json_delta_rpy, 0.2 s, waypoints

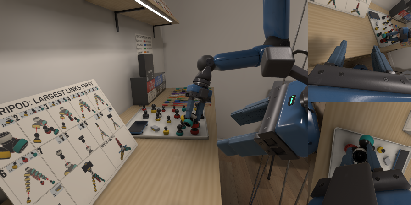R 416 -119 900, 35 30 -89, 90 16 40, 33. L 447 304 1025, 44 -75 -50, -62 -65 43, 60. Base. Camera 589 593 1167, -3 -96 -26, -100 5 -8

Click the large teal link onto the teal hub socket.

{"right": {"position": {"x": -3.7, "y": -9.8, "z": 40.0}, "rotation": {"roll": -5.6, "pitch": 3.0, "yaw": 5.0}, "grip": 0.00}, "left": {"position": {"x": 2.4, "y": -0.1, "z": -0.5}, "rotation": {"roll": 0.0, "pitch": 0.1, "yaw": 0.0}}, "base": {"forward": 0.3, "left": -0.1, "turn_left": 0.0}}
